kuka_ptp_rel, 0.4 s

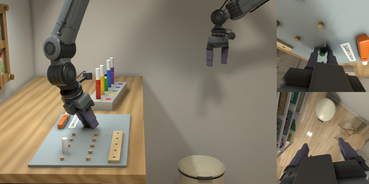R joints -58 12 -3 122 -8 -64 29, 80 -250 139, 0 0 -100, -17 -99 0, 94. L joints 6 61 -75 53 -27 34 165, 133 503 26, -3 -49 -87, 100 -5 0, 31. Torso joints 696. Base. Camera -761 1309 437, 63 -74 -25, -76 -65 0

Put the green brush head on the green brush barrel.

L: GRIP(12.5)
